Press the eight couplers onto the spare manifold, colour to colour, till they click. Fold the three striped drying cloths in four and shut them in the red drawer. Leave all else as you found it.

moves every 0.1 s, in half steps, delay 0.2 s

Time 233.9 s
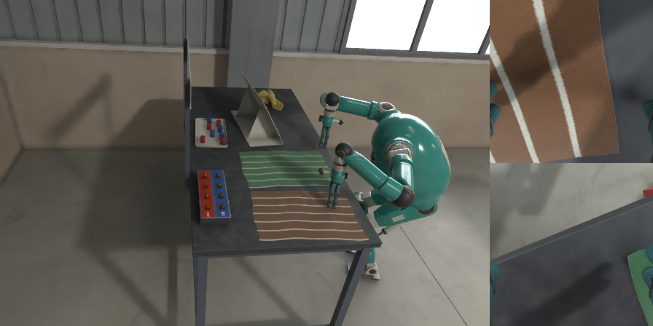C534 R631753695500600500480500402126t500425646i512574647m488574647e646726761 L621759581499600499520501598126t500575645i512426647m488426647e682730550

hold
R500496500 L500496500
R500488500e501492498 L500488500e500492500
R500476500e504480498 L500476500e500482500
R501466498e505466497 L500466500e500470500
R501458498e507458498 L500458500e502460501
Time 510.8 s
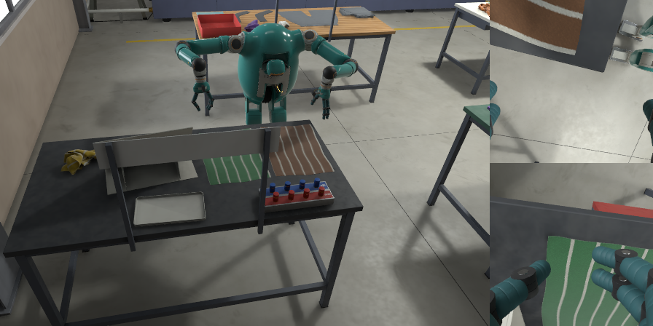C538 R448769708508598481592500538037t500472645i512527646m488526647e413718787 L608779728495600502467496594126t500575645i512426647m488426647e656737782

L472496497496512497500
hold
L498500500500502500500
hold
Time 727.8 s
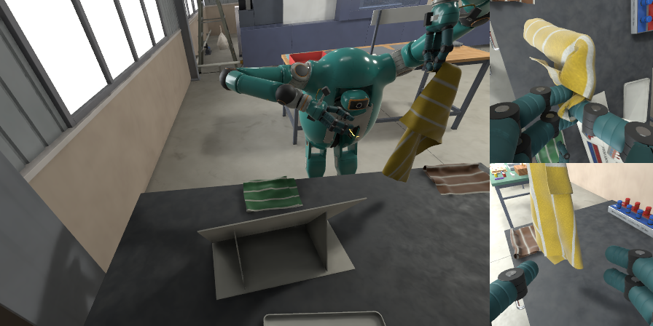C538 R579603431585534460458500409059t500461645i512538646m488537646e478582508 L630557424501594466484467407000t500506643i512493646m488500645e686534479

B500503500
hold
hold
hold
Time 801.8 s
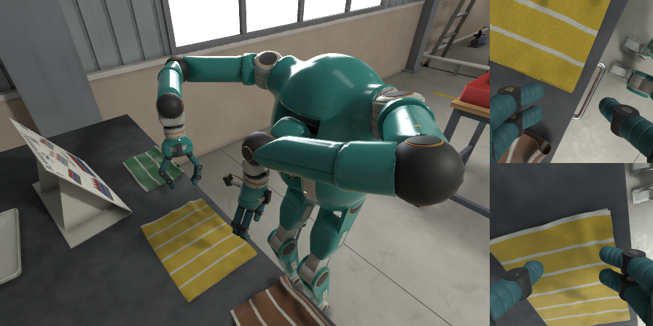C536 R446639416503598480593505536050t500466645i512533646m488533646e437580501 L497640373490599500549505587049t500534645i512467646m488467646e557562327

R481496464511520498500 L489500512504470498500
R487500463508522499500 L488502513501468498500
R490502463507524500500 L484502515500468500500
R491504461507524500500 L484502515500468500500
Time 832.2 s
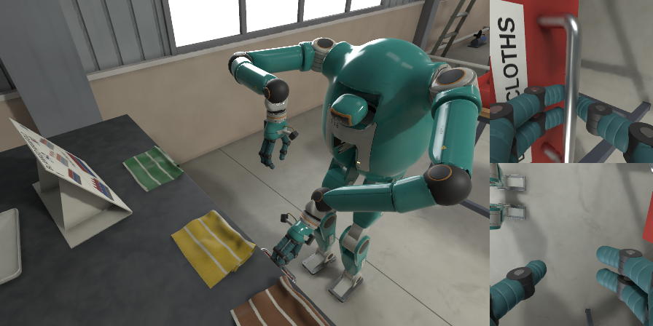C536 R520639442501600494428496430045t500469646i512530647m488530647e494582516 L519688377443571459558570542004t500510644i512488646m488489646e608608370

hold
hold
hold
L510496507
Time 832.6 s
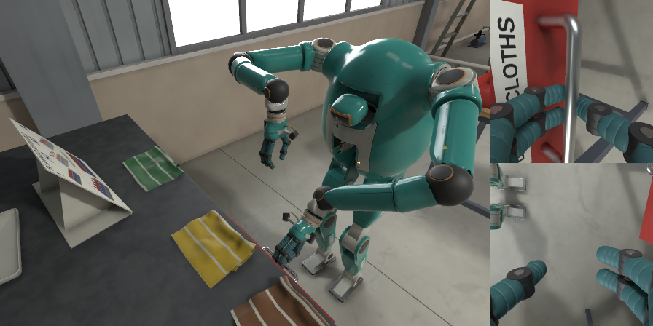C536 R520639442501600494428496430045t500469646i512530647m488530647e494582516 L520688378444572459558570542004t500510644i512488646m488489646e609608370

L516496512501500498500
L524496518502500497500
L529496521504500495500
L532496524504500495500e508490493
L532496524504500495500e508490493
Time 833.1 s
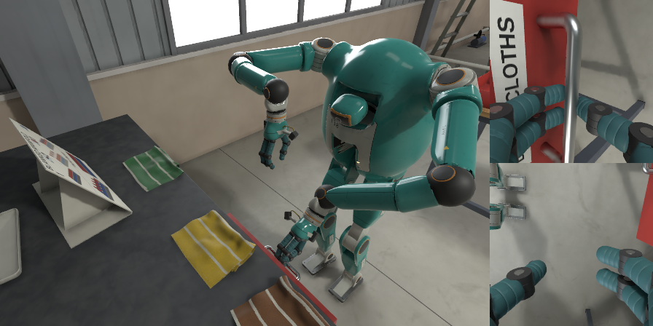C536 R520639442501600494428496430045t500469646i512530647m488530647e493582516 L523688381445573460559568543004t500510644i512488646m488489646e610607369

L533496522e509494494
L533496522502500497500
L533496522504500495500
L533496522504500495500
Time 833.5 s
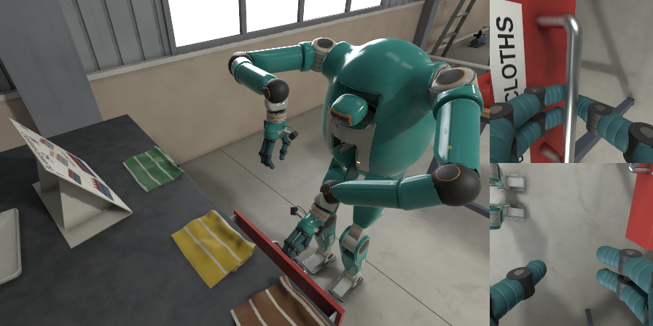C536 R520639442501600494428496430045t500469646i512530647m488530647e494582516 L529688385446575462561566544004t500510644i512489646m488489646e612606368

L533496522502500494500
L533496522502500494500
L533496522504500495500
L533496522504500495500
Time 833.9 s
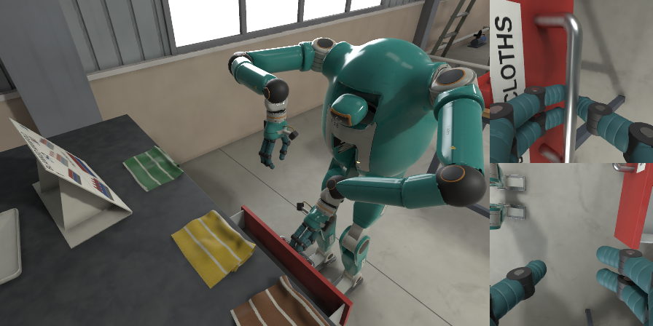C536 R520639442501600494428496430045t500469646i512530647m488530647e494582516 L536688390449578463563563545004t500510644i512489646m488489646e613606367

L535494520504500495500
L535494520504500495500
L532494521504500495500
L532494521502500494500
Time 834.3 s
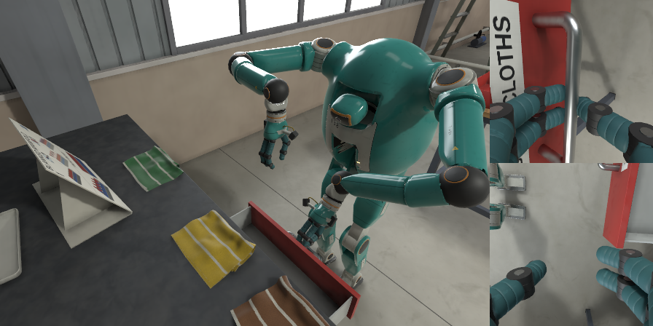C536 R520639442501600494428496430045t500469646i512530647m488530647e494582516 L542688394451580466565560547004t500510644i512489646m488489646e615606366

L535494520502500494500
L535494520504498495500
L528494516
L522494511502500497500
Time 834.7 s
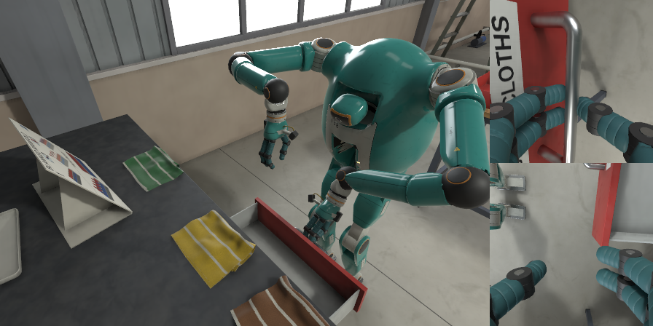C536 R520639442501600494428496430045t500469646i512530647m488530647e494582516 L547688399454583467567556548004t500511644i512489646m488489645e616606366

L514494505
hold
hold
hold
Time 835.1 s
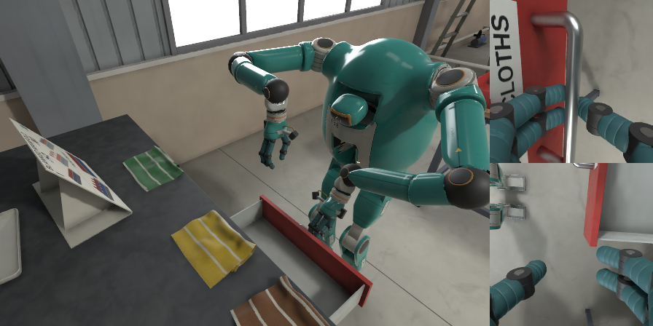C536 R520639442501600494428496430045t500469646i512530647m488530647e494582516 L550688401456584469568554549004t500510644i512489646m488490645e617607366

L509494502
L512494504
L515494506500500497500
L515494506
L516492505
L516492505
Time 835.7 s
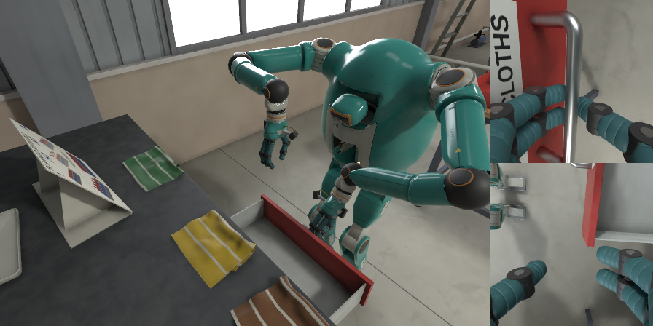C536 R520639442501600494428496430045t500469646i512530647m488530647e494582516 L552688402456584469569554549004t500511644i512489646m488490645e617607366

L516492505501500498500
L516492505
L516492505
L516492505500498497500
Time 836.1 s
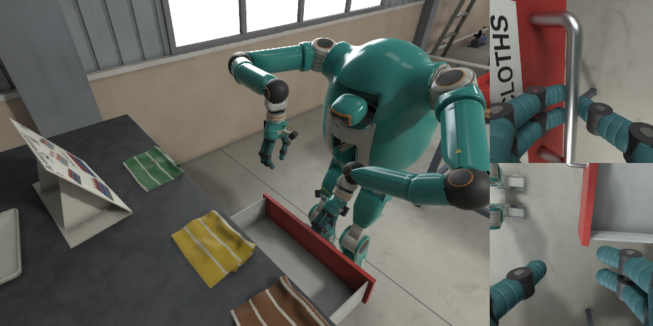C536 R520639442501600494428496430045t500469646i512530647m488530647e494582516 L554688404457585469569553549004t500511645i512489646m488490645e618607366

L516492505
L516492505
L518492503
L518492503
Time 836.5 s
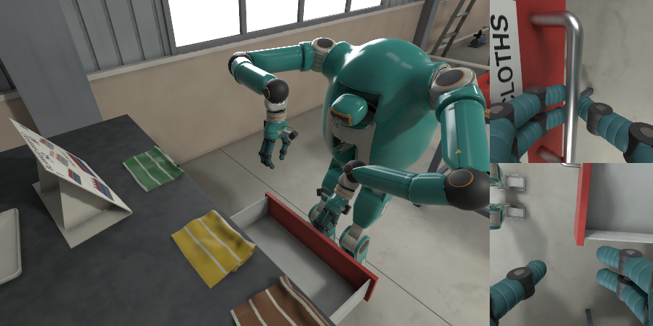C536 R520639443501600494428496430045t500469646i512530647m488530647e494582516 L556688405458585469569552550004t500511645i512489646m488490645e618608366

L518492503500500497500
L518492503
L516490502
L516490502
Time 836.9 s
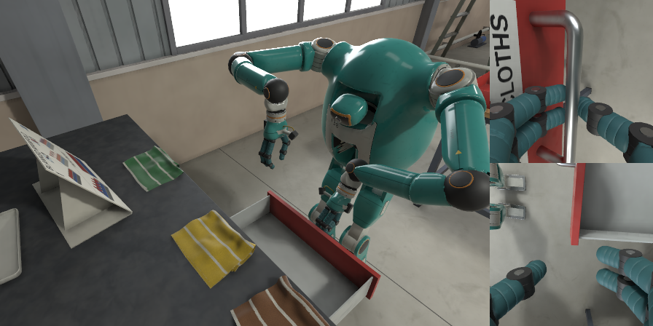C536 R520639443501600494428496430045t500469646i512530647m488530647e494582516 L558688407458586470570551550004t500511645i512489646m488490645e618608366

L516490502
L498500499500500500500
hold
hold
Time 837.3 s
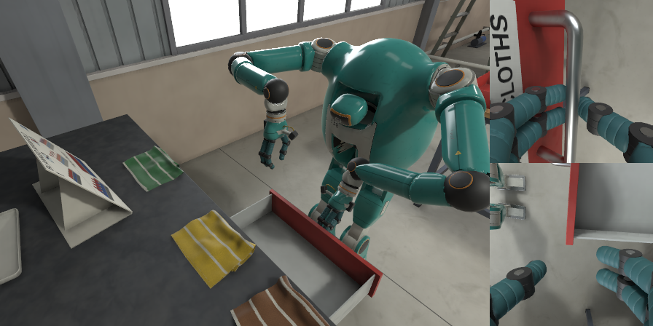C536 R520639443501600494428496430045t500469646i512530647m488530647e494582516 L560688408458586470570551550004t500511645i512490645m488490645e618609366

Lt500477486i500516492m500515492
L500486500
hold
L502486501
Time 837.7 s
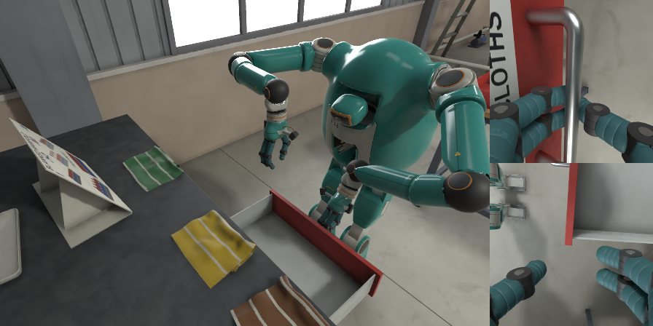C536 R520639442501600494428496430045t500469646i512530647m488530647e494582516 L559690407459586470570551550000t500507643i512495644m488495644e618609366

L505488504
L508492506
L511492508
L513490509t500478487i500517491m500516492
L512490511
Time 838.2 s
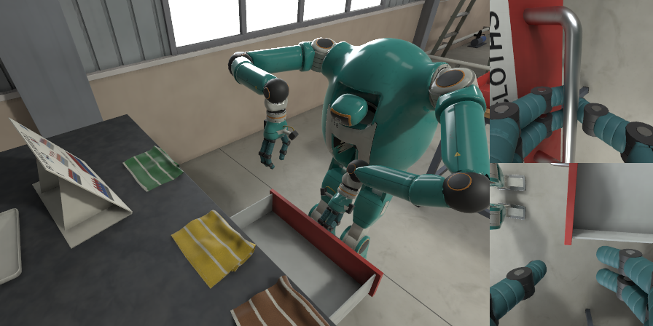C536 R520639442501600494428496430045t500469646i512530647m488530647e494582516 L560690408459586470570551550000t500506643i512495644m488495644e619610366

L512488511
L513488509
L513488509
L513488509
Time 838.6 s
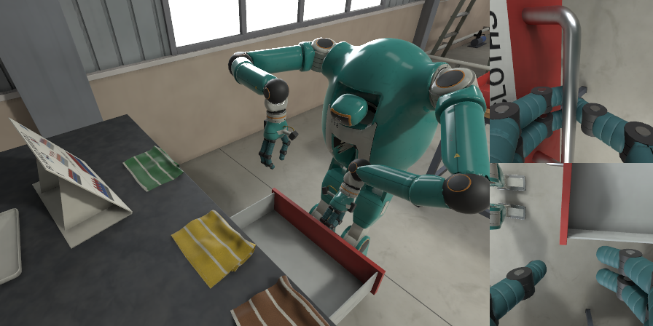C536 R520639442501600494428496430045t500469646i512530647m488530647e494582516 L562691409459586470570551550000t500505643i512495644m488496644e619611367

L513488509
L513488509
L513488509
L513488512e496494499
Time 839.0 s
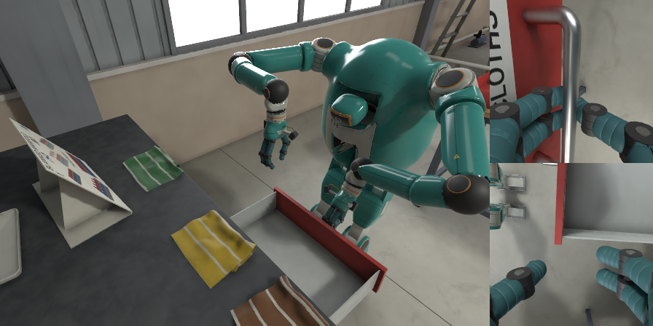C536 R520639442501600494428496430045t500469646i512530647m488530647e494582516 L564691411459586470570551550000t500505643i512495644m488496644e619612367

L513488512e488488499
L512488511e486484499
L513488509i500518491m500516491e484484498
L513488509e483484500
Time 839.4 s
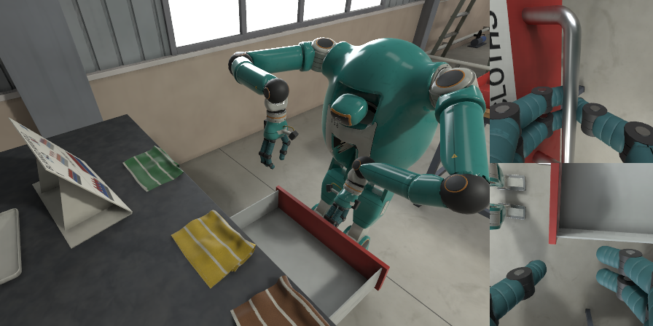C536 R520639442501600494428496430045t500469646i512530647m488530647e494582516 L566691412459586470570551550000t500505643i512495644m488496644e618611367

L513488512e477482501
L513488512t500478487i500517491m500516492e473476503
L513488512e472476504
L513488509e472474504
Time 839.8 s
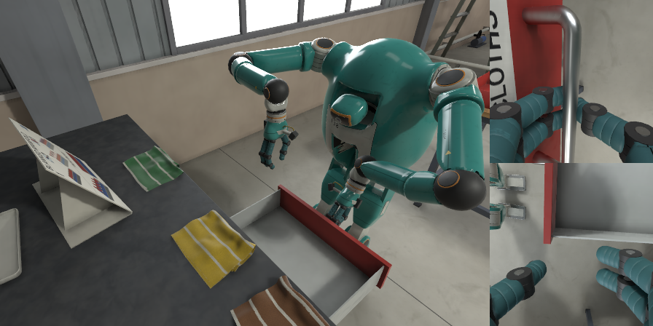C536 R520639442501600494428496430045t500469646i512530647m488530647e493582516 L568691414458586470570551550000t500505643i512496645m488496644e613608368

L513488509e472476504
L513488509e472478507
L513488512e471478509
L515488511e473478510
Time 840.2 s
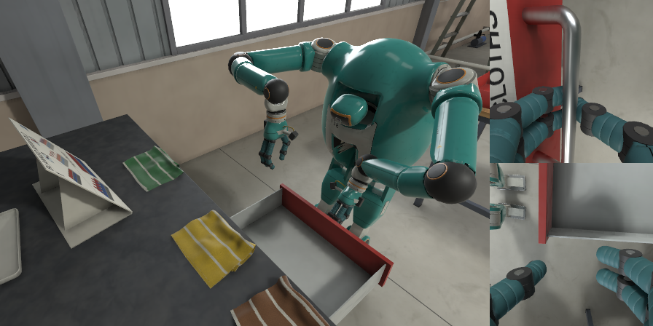C536 R520640442501600494428496430045t500469646i512530647m488530647e493582516 L570691415458586470570551550000t500505643i512495645m488496645e607604369

L515488511e473480510
L513488509t500477486i500518491m500517491e473480510
L514488508e475482511
L514488508e478484509
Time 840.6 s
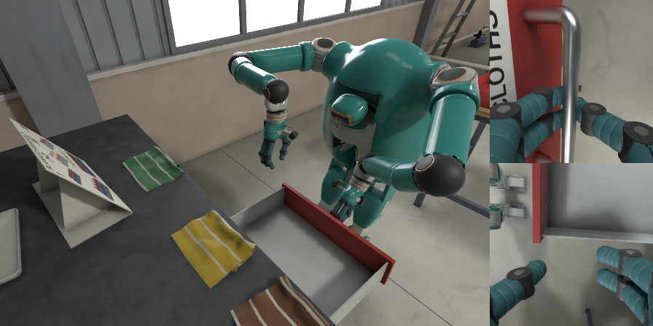C536 R520640442501600494428496430045t500469646i512530647m488530647e493582516 L572691417458586470570551550000t500505643i512495645m488496645e601601371

Le488490506
hold
hold
hold
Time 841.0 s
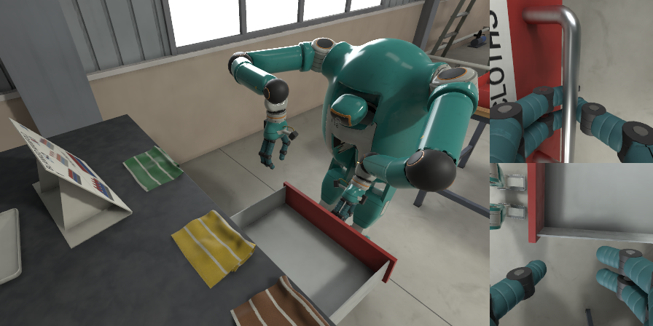C536 R520639442501600494428496430045t500469646i512530647m488530647e493582516 L573691418458586470570551550000t500505643i512496645m488496645e598600373

L502500501
hold
Lt500478486i500518490m500517491
hold
hold
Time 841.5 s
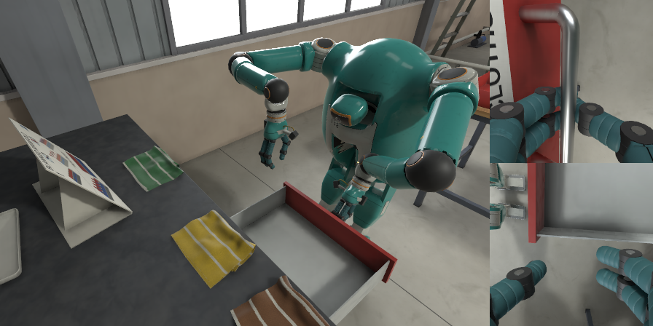C536 R521639442501600494428496430045t500469646i512530647m488530647e494582516 L573691418458586470570551550000t500502643i512497645m488497644e598600373

L500500500
hold
Lt500479486
hold
Lt500487492i500511494m500510495
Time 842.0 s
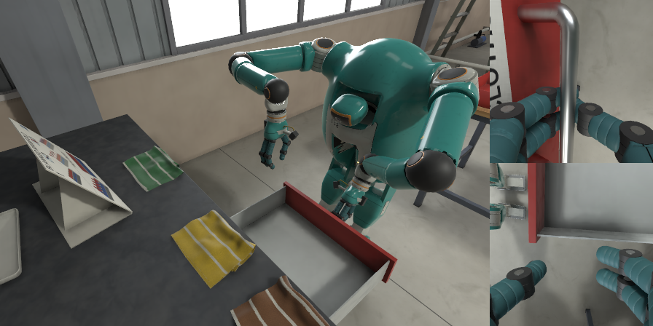C536 R521639442501600494428496430045t500469646i512530647m488530647e493582516 L573692418458586470570551550000t500502642i512498645m488498644e599600373

Lt500499500i500501500m500501500
Lt500510503i500491502m500491502
Lt500516503i500485502m500485502
Lt500515502
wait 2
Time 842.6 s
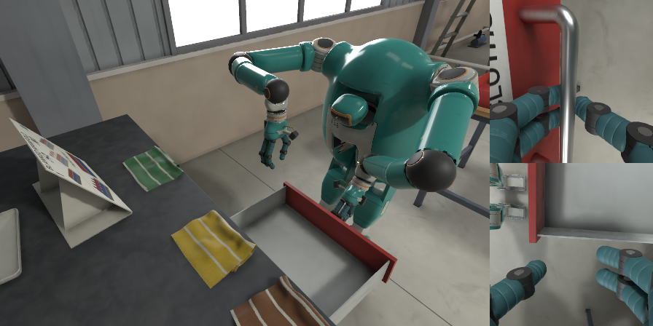C536 R521639443501600494428496430045t500469646i512530647m488530647e493582516 L573691418458586471570551550011t500515646i512486647m488486646e599600373

Lm500498500
hold
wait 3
L506480505
L511462508
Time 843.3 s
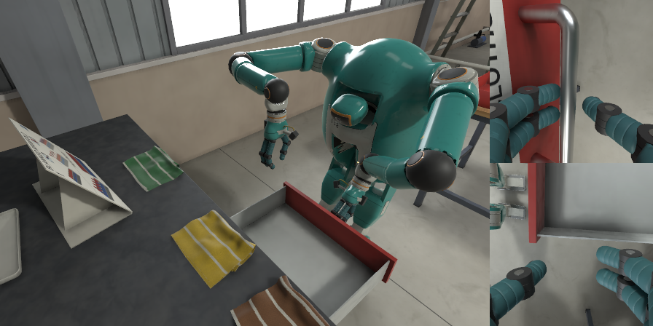C536 R521639443501600494428496430045t500469646i512530647m488530647e493582516 L573691418458586470570551550019t500519646i512482647m488482647e599600373

L514452508
L511452508
L506460505501500496500
L501470506505500494500e483454503
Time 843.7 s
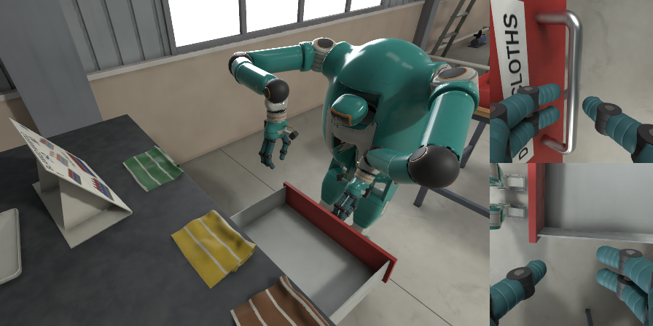C536 R521639443501600494428496430045t500469646i512530647m488530647e493582516 L576682420458586471570551550019t500519646i512482647m488482647e598595372

L497474510508502493500e436404537
L497474510508502493500e392356589
L494474508508500493500e379334644
L500476493503496490500e399344679
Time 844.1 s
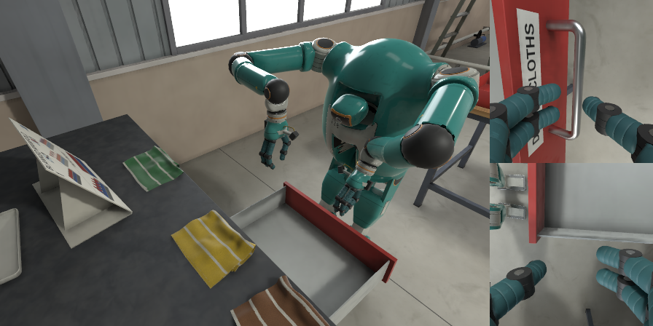C536 R521639442501600494428496430045t500469646i512530647m488530647e493582516 L575676422461589475573546551019t500519646i512482647m488482647e586576381

L502478484500496490500e443388645
L501482488500498493500e480432587
L501492496501498496500e492468541
L500496497
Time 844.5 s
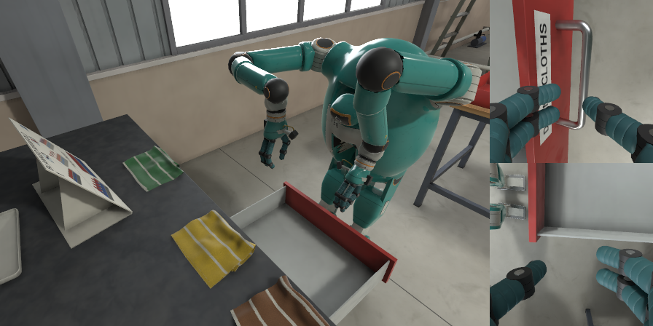C536 R521639443501600494428496430045t500469646i512530647m488530647e494582516 L575671420467591477574541553019t500519646i512482647m488482647e572552409

hold
hold
hold
hold
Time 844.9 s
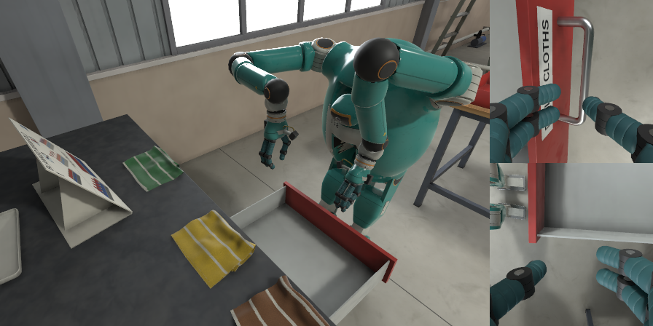C536 R521639443501600494428496430045t500469646i512530647m488530647e494582516 L575671420468592476574540554019t500519646i512482647m488482647e572550411

L500494497504500495500t500506500i500493500m500494500e513484482
L498488493510502490500t500510500i500490500m500490500e532468459
L495480489517502487500e552454439
L496474485519502484500e568450431
L495472486520502483500e574452433
